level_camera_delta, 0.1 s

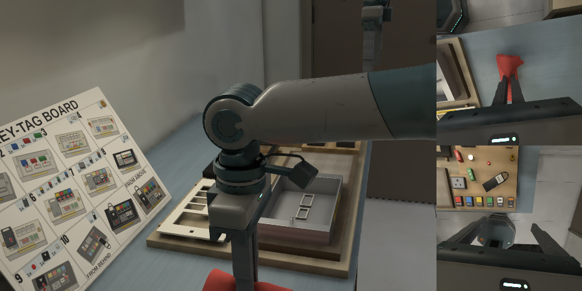R 422 268 1244, 0 100 0, 47 0 88, 128. L 10 418 507, -1 100 0, -35 0 -94, 10. Base. Camera 469, -3 36 93, 100 7 0

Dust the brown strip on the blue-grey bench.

R500500500500500500500 L504443510500500500495 B500500500
